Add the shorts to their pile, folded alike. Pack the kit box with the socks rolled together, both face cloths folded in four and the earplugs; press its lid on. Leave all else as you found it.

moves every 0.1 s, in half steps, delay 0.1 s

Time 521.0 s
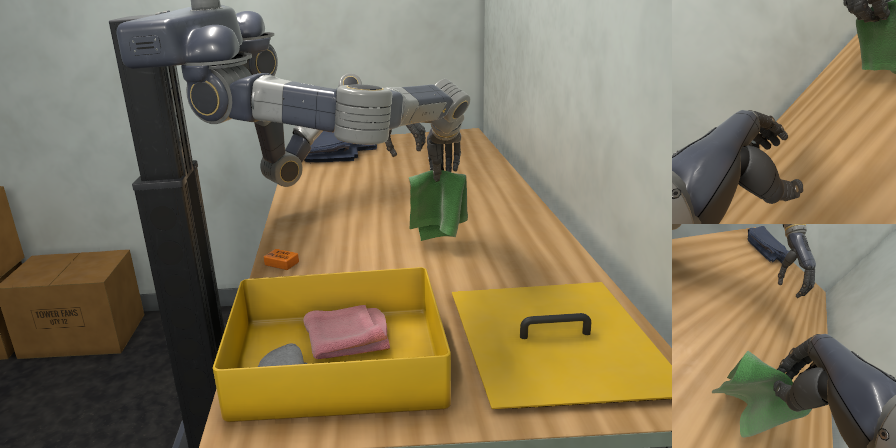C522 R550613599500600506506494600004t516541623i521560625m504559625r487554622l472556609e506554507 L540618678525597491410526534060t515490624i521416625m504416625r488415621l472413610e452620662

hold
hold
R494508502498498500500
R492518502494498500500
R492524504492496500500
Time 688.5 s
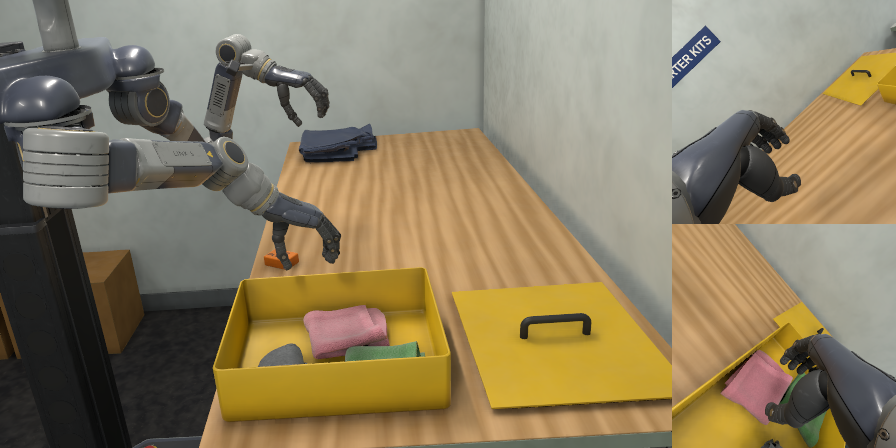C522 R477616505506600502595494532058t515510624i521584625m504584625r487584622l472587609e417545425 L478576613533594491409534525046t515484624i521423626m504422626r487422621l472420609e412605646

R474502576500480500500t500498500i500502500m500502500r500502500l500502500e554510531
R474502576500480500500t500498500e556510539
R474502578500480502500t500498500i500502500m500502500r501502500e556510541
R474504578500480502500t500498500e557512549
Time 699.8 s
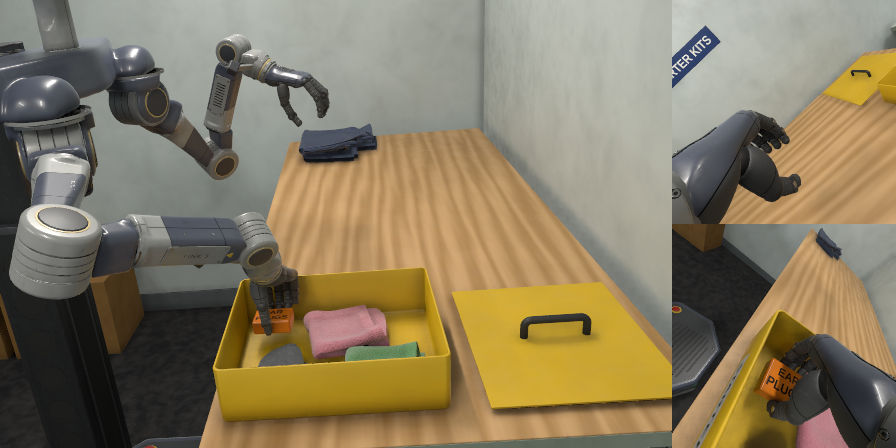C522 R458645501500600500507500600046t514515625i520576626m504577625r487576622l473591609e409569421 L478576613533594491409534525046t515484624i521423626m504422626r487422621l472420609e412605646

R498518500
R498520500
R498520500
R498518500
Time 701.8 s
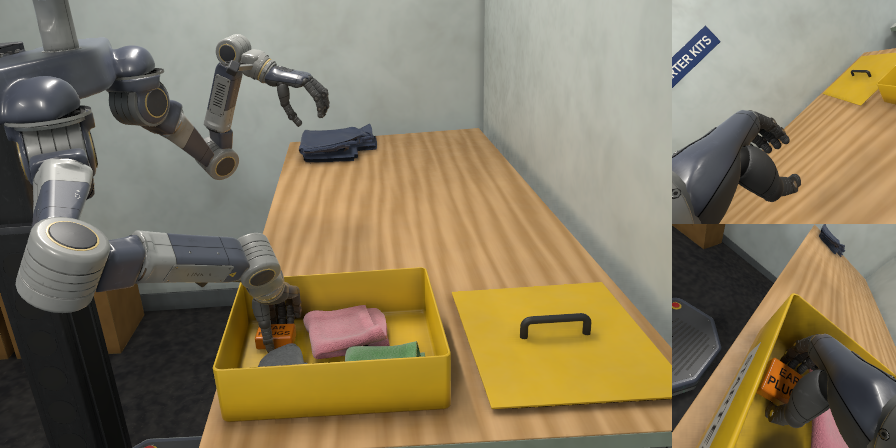C522 R458653501500600500507500600061t514509624i521585626m504585625r487585622l472596607e410574423 L478576613533594491409534525046t515484624i521423626m504422626r487422621l472420609e412605647

R500496500l500495502
R498482500l500495502
R498466500
R498460500l500499500
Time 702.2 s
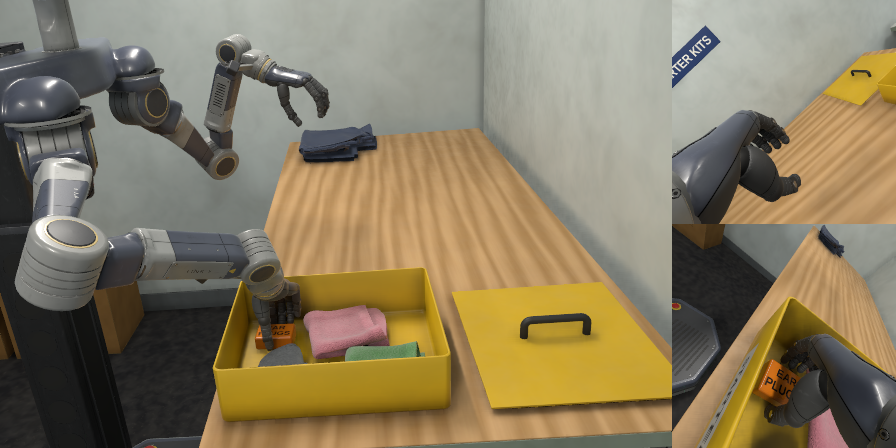C522 R458650501500600500507500600063t515508624i521586626m504586625r487586622l472589609e410574423 L478576613533594491409534525046t515484624i521423626m504422626r487422621l472420609e412605647

R498458500i500501500l500499500e500474494
R498450500t500505500i500499500m500499500e500468494
R498440500t500501500r500499500e498466494
R498436500t500504500e496462492
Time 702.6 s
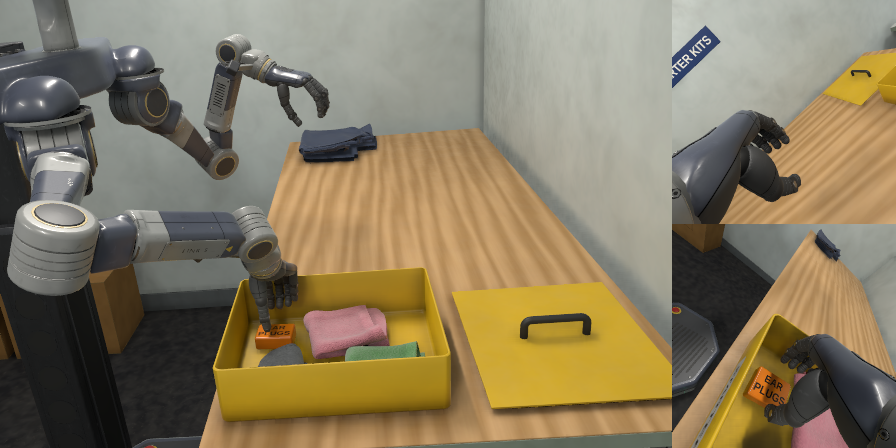C522 R458640501500600500507500600061t515510624i521586626m504585625r487586622l473585610e409568421 L478575613533594491409534525046t515484624i521423626m504422626r487422621l472420609e412605646

R498436500t500499500i500498500l499502499e494466492
R498436500l499503499e494468494
R500438500500502500500e498468498
R516448501500508500500e506472500
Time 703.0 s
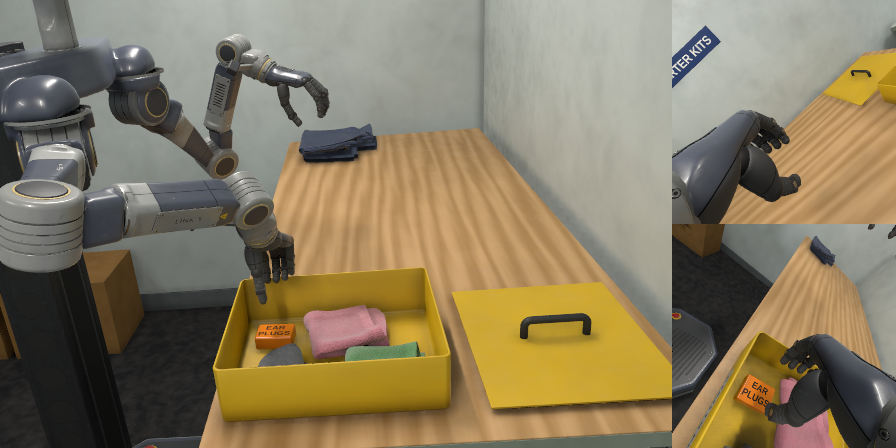C522 R458626501500600500507500600060t515510624i521584626m504585625r487585622l473583611e408560420 L478575613533594491409534525046t515484624i521423626m504422626r487422621l472420609e412605646

R532458502502514500500e514480505
R540462502502516500500e518478507 Le498500498
R540462502500516500500
R538462502500516500500
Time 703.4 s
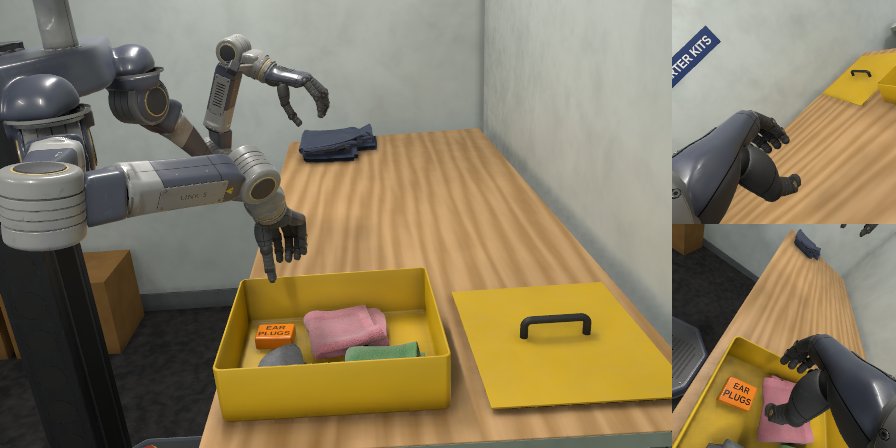C522 R465616502500600500517500598060t515510624i521584626m504585625r487585622l473583611e410554420 L478576613533594491409534525046t515484624i521423626m504422626r487422621l472420609e411605646

R534464502500516500500
R520478501500510500500
hold
hold
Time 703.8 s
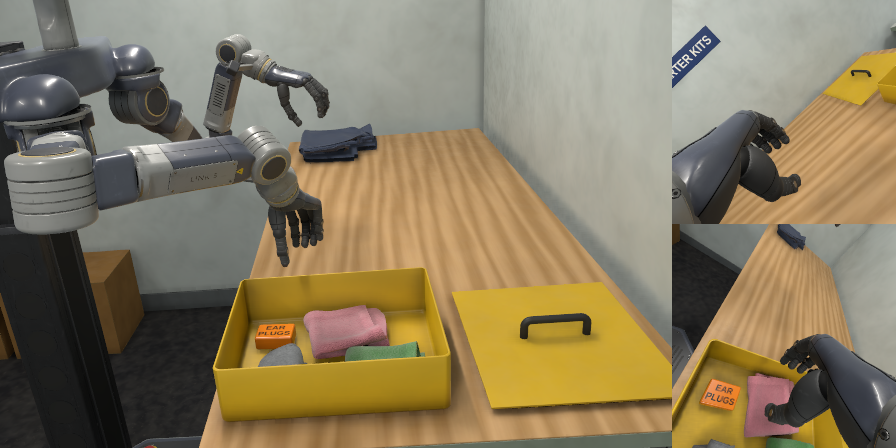C522 R472610502500600500526500596060t515510624i521584626m504585625r487585622l473583611e413550422 L478576613533594491409534525046t515484624i521423626m504422626r487422621l472420609e411605646

R498500500
hold
B506498506
B516494518
B528489530
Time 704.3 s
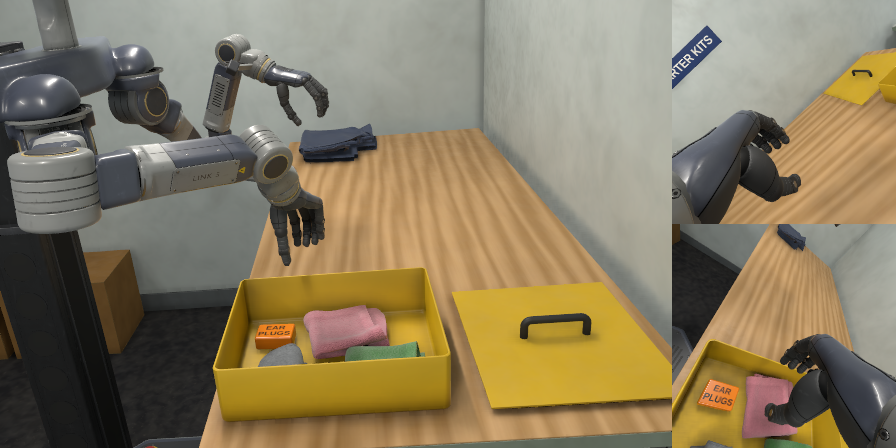C522 R473610503500600500525500597060t515510624i521584626m504585625r487585622l473583611e415550422 L478575614533594491409534524046t515484624i521423626m504422626r487422621l472420609e412605646

B538486540
B546484548
B551482554
B553481556
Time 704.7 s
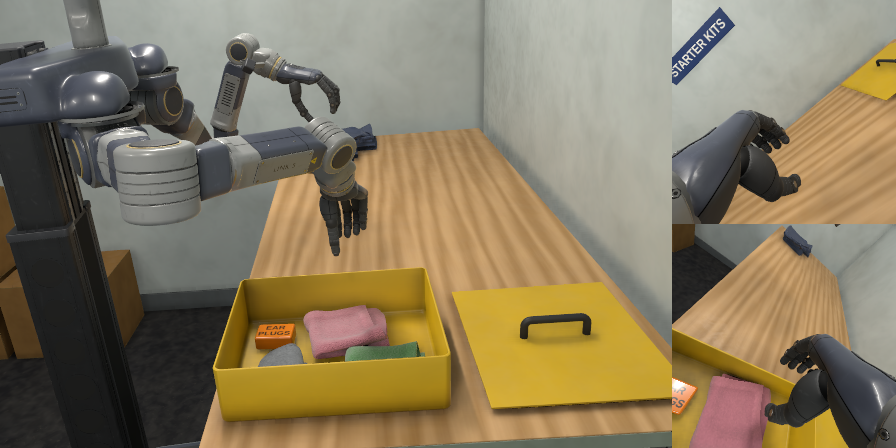C522 R496611511500600500512500599060t515510624i521584626m504585625r487585622l473583611e444550423 L486575622534594496407534512046t515484624i521423626m504422626r487422621l472420609e415605645

B552482555
B548484551
B542486545
B533488536
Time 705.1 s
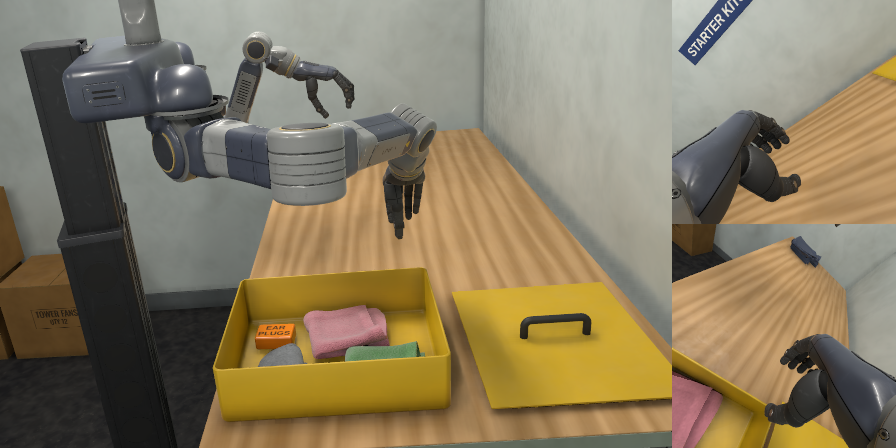C522 R522611526499600500496500600060t515510624i521584626m504585625r487585622l473583611e486550431 L495576633534594501406534496046t515484624i521423626m504422626r487422621l472420609e420605645

B523491525
B511495513
hold
hold
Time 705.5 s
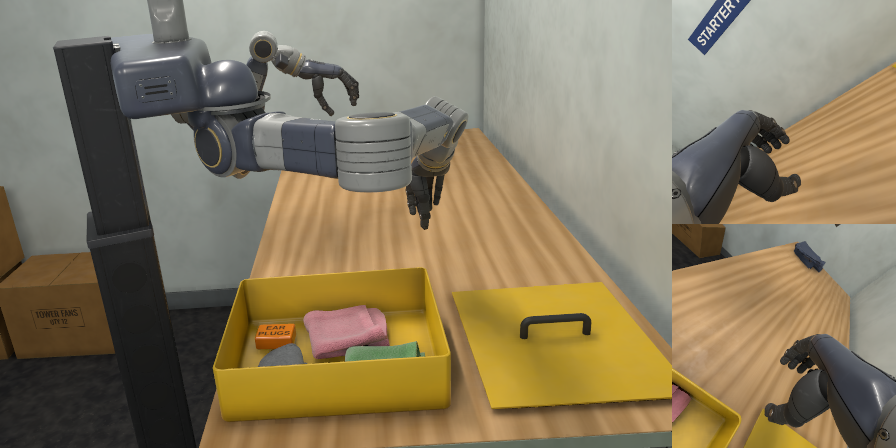C522 R532611533499600500489500599060t515510624i521584626m504585625r487585622l473583611e506550437 L497576638534594504406534490046t515484624i521423626m504422626r487422621l472420609e422605645

hold
hold
hold
hold
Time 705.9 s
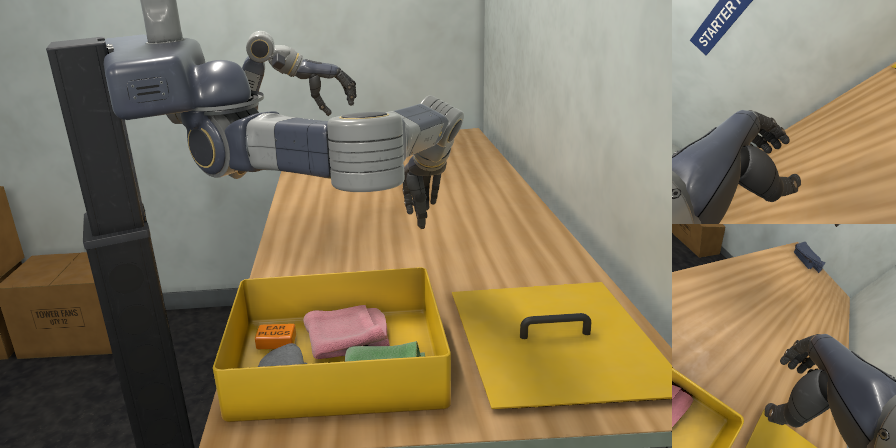C522 R531610532500600500489500599060t515510624i521584626m504585625r487585622l473583611e505550437 L496575638534594504406534490046t515484624i521423626m504422626r487422621l472420609e422605645

hold
hold
hold
R502500496t500501500m500499500r500499500
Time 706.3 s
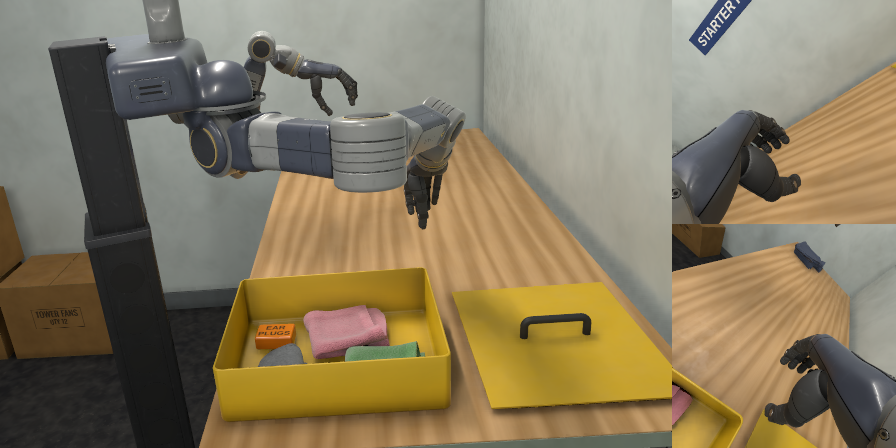C522 R531610532500600500489500599060t515510624i521584626m504585625r487585622l473583611e505550437 L496575638534594504406534490046t515484624i521423626m504422626r487422621l472420609e422605645

R517500481t500504500i500499500l499503498
R532500466500502500500t500506500i500498500m500498500r500498500l499502498
R539500456t500502500i501500500m500499500
R541500454500502500500t500505500i500497500m500497500r500498500l500500499e492508492
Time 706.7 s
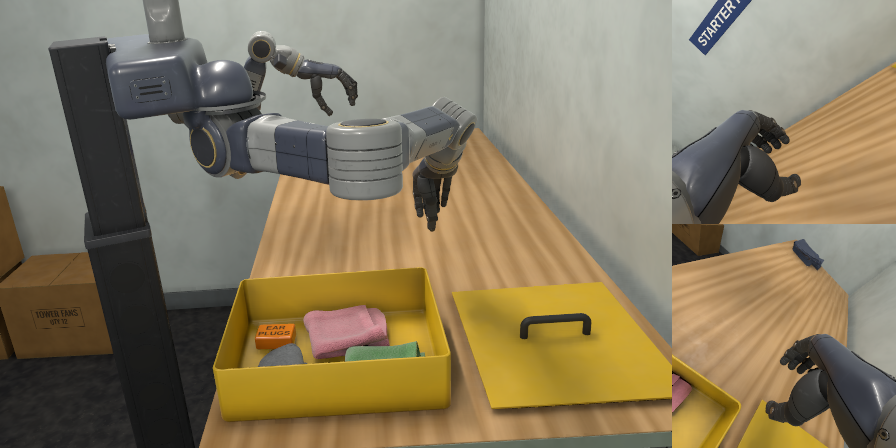C522 R536611528500600500490500600054t515514624i521583626m504584625r487584622l473584610e504552435 L497576638534594504406534490046t515484624i521423626m504422626r487422621l472420609e422605645

R545502453500504500500t500498500i500499500m500498500e494506494
R545504453t500499500i500498500m500498500r500498500l500498500e496510496
R547506453500502500500e498512498
R547506451500504498500r500498500l500498500e502514500
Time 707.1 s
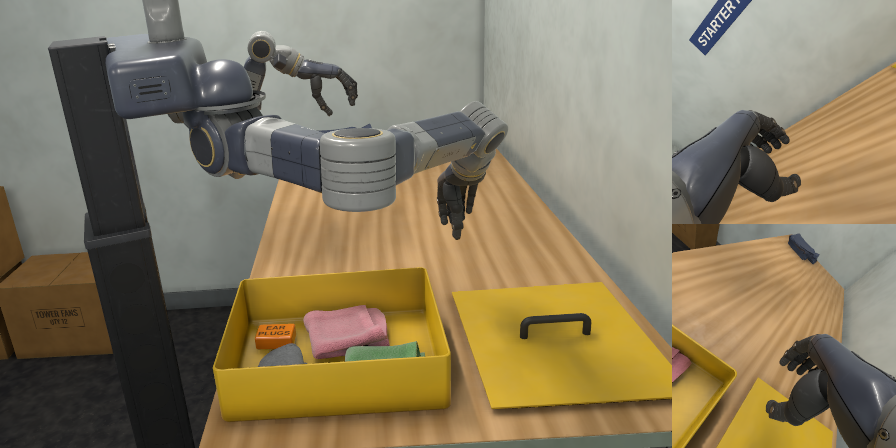C522 R546612517499600500492499600053t515514624i521581626m504581625r487582622l473583609e502554433 L496576638534594504406534490046t515484624i521423626m504422626r487422621l472420609e422605645

R547508453t500505500i500498500m500499500e502512502
R547508455498502500500t500501500m500498500r500498500l500499500e508510508
R548510457498504500500t500504500i500497500l500499500e511510509
R548512459t500501500m500497500r500498500l500498500e513510511
